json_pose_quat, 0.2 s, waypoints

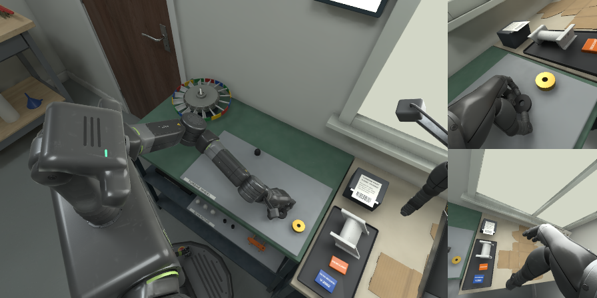R 502 -288 541, 0 0 -100, 100 0 0, 96, tips 15 -12 123, 21 106 124, 4 106 125, -13 107 122, -28 104 102. L 468 -59 5, -1 -27 -96, -100 5 0, 23, tips 16 -21 106, 16 -73 107, 6 -44 66, -10 -42 59, -21 -41 53. Base. Camera 101 -289 943, 29 52 -80, 87 -50 -1
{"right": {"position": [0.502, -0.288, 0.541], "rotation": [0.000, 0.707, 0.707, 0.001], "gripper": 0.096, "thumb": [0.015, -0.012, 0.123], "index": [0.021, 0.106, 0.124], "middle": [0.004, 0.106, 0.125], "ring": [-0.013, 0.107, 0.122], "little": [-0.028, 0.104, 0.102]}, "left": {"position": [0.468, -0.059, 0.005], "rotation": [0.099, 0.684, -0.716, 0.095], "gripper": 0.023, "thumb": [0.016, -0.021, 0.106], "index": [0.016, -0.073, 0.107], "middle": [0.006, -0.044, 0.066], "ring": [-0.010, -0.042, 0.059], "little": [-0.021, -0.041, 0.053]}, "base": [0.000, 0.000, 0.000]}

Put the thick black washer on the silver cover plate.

{"right": {"position": [0.502, -0.289, 0.540], "rotation": [-0.001, 0.707, 0.707, 0.000]}, "left": {"position": [0.468, -0.060, 0.013], "rotation": [0.099, 0.685, -0.716, 0.096], "gripper": 0.007, "thumb": [0.017, -0.025, 0.105], "index": [0.017, -0.069, 0.106], "middle": [0.006, -0.044, 0.067], "ring": [-0.011, -0.042, 0.058], "little": [-0.022, -0.041, 0.053]}}
